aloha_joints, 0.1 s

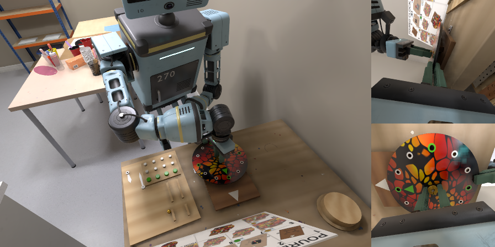R joints 99 17 -84 84 -103 90 -21, 523 -52 52, 1 0 -100, -100 6 -1, 23. L joints 24 4 -64 104 -80 -61 -13, 413 -47 34, 100 -8 0, 0 -1 -100, 6. Torso joints 448. Base. Camera 873 -361 685, -65 33 -69, 51 85 -8
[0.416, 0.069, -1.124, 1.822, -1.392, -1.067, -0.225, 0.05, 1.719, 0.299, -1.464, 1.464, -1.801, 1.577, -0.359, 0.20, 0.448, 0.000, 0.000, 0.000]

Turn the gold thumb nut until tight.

[0.415, 0.069, -1.123, 1.822, -1.387, -1.066, -0.222, 0.00, 1.695, 0.297, -1.427, 1.463, -1.823, 1.598, 0.125, 0.15, 0.448, 0.000, 0.000, 0.000]
